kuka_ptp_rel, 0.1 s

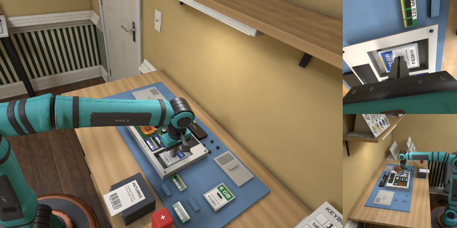R joints 32 1 99 0 79 -107, 576 -325 50, 0 0 -100, -96 26 0, 3. Base. Camera 135 -617 743, 60 44 -67, 65 -75 8

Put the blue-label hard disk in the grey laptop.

PTP_REL {A1 0.00, A2 -0.04, A3 -0.32, A4 0.00, A5 0.37, A6 0.00}
GRIP(0.0)
